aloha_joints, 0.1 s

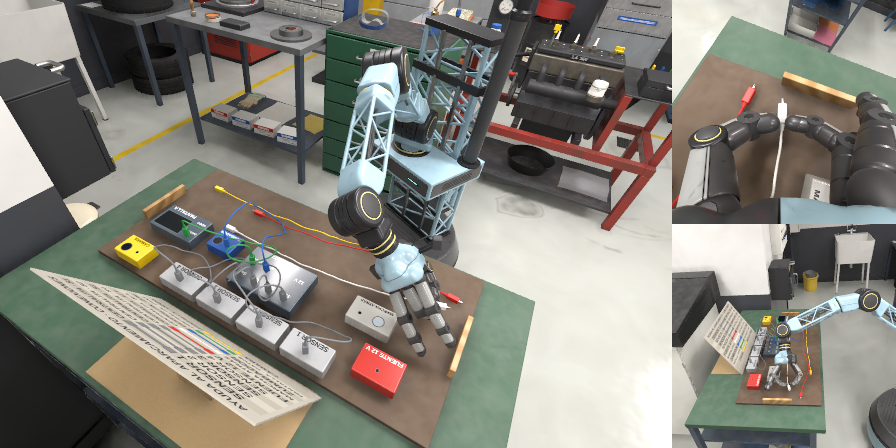R joints -24 47 24 64 31 70 -15, 623 652 51, -41 59 -69, 75 65 12, 5, tips 0 -17 158, 30 101 174, 0 11 160, -30 107 170. Torso joints 241. Base. Camera 1082 889 704, -44 -58 -68, -83 56 5
[-0.410, 0.817, 0.417, 1.120, 0.537, 1.216, -0.255, 0.03, 0.000, -0.017, 0.158, 0.030, 0.101, 0.174, 0.000, 0.011, 0.160, -0.030, 0.107, 0.170, 0.241, 0.000, 0.000, 0.000]

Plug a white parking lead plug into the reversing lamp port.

[-0.412, 0.813, 0.418, 1.112, 0.537, 1.224, -0.247, 0.00, 0.000, -0.010, 0.154, 0.030, 0.098, 0.175, 0.000, 0.000, 0.154, -0.030, 0.099, 0.174, 0.241, 0.000, 0.000, 0.000]
